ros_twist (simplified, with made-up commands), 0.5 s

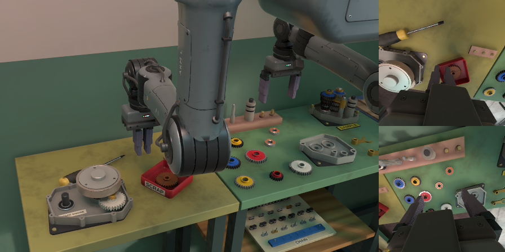R 428 -221 156, 0 0 -100, 0 -100 0, 94. L 380 220 93, 0 1 -100, 1 -100 -1, 14. Base. Camera -480 511 682, 78 -38 -50, -41 -91 5

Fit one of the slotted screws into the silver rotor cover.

right_twist: {linear: {x: 0.000, y: 0.000, z: 0.000}, angular: {x: 0.00, y: 0.00, z: 0.00}}
right_gripper: {position: 0.094}
left_twist: {linear: {x: 0.079, y: -0.168, z: -0.071}, angular: {x: 0.00, y: 0.00, z: 0.00}}
left_gripper: {position: 0.014}
cmd_vel: {linear: {x: 0.000, y: 0.000}, angular: {z: 0.000}}
